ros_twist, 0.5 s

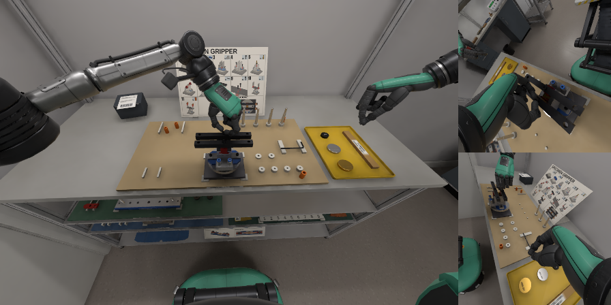R 475 -398 204, -23 25 -94, 72 70 0, 0, tips 10 46 123, 21 48 123, 6 44 68, -10 41 60, -22 41 54. L 499 -12 154, 4 5 -100, 47 88 6, 0, tips 17 -36 106, 20 -55 108, 7 -44 66, -10 -42 59, -22 -41 53. Base. Head -3 40. Camera 146 -5 457, 67 -4 -74, -5 -100 1

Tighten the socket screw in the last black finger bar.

right_twist: {linear: {x: 0.000, y: 0.000, z: 0.000}, angular: {x: 0.00, y: 0.00, z: 0.00}}
right_gripper: {position: 0.000}
right_thumb: {thumb_x: 0.000, thumb_y: 0.000, thumb_z: 0.000}
right_index: {index_x: 0.000, index_y: 0.000, index_z: 0.000}
right_middle: {middle_x: 0.000, middle_y: 0.000, middle_z: 0.000}
right_ring: {ring_x: 0.000, ring_y: 0.000, ring_z: 0.000}
right_little: {little_x: 0.000, little_y: 0.000, little_z: 0.000}
left_twist: {linear: {x: 0.002, y: 0.004, z: 0.000}, angular: {x: 0.01, y: 0.00, z: 0.02}}
left_gripper: {position: 0.004}
left_thumb: {thumb_x: -0.003, thumb_y: 0.025, thumb_z: 0.010}
left_index: {index_x: -0.005, index_y: -0.024, index_z: 0.009}
left_middle: {middle_x: 0.000, middle_y: 0.000, middle_z: 0.002}
left_ring: {ring_x: 0.000, ring_y: 0.002, ring_z: 0.001}
left_little: {little_x: 0.000, little_y: 0.000, little_z: 0.000}
cmd_vel: {linear: {x: 0.000, y: 0.000}, angular: {z: 0.000}}
head: {pan: 0.00, tilt: 0.00}
